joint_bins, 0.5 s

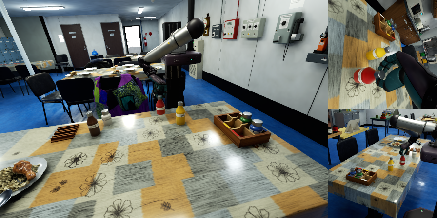R joints 1 82 -62 116 -65 -97 0, 377 -219 917, 24 -18 -95, 58 81 0, 21, tips 16 27 124, 24 64 125, 5 63 125, -10 41 57, -22 41 51. Torso joints 822. Base. Camera 1243 -358 1256, -88 16 -44, 21 98 -6

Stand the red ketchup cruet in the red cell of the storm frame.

107 89 102 136 91 127 146 18 127 128 128 128 128 128 128 128 128 128 130 126 128 128 128 128 128 128 128
